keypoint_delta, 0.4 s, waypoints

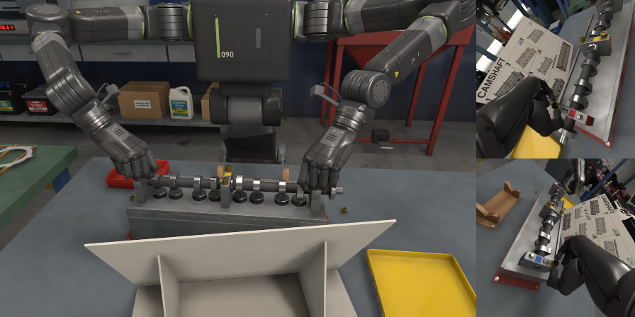R -235 419 638, 0 100 0, 95 0 -32, 9, tips 18 30 107, 17 64 108, 6 43 74, -10 41 66, -21 39 60. L 155 420 591, 0 100 1, 75 0 66, 9, tips 17 -30 107, 18 -65 108, 6 -44 74, -10 -40 66, -22 -39 59. Base. Camera 582, -1 50 86, 100 2 0

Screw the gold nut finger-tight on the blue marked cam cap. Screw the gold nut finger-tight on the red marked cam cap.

R502500502495501479505501516t500500500i500500500m500500500r500500499l501500500 L502501502486499512513499485t500500500i500500500m500500500r500500500l500500500 B500500500
